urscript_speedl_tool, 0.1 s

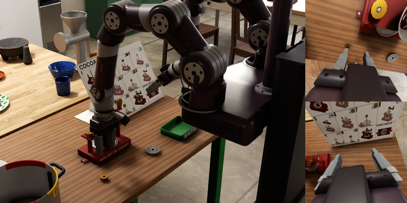R 20 746 1605, -57 70 42, 60 0 80, 94. L -164 815 1244, -1 100 0, 65 1 76, 48. Base. Camera 1786, 0 45 89, 100 0 0

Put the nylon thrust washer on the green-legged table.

speedl(in_tool([0.000, 0.000, 0.000, 0.00, 0.00, 0.00]), a=5) # right
rq_move(0) # right
speedl(in_tool([0.095, 0.145, -0.145, 0.00, 0.00, 0.00]), a=5) # left
rq_move(124) # left
set_base([0.000, 0.000, 0.00])
